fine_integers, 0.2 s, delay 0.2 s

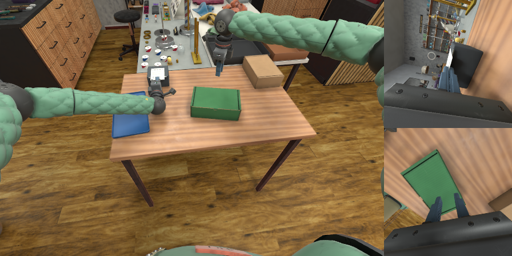R 864 -192 191, 0 0 -100, 89 -45 0, 30. L 987 116 75, 100 2 0, 0 0 -100, 0. Head -5 50. Camera 143 -7 667, 63 -5 -77, -8 -100 0
86405,-19236,19117,26714,16483,47,2989,98682,11588,7538,-12167,11924,-11962,20,-794,8721

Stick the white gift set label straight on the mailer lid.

86389,-19225,19135,26713,16479,42,2989,96764,11497,9819,-12198,11930,-11946,35,-802,8716
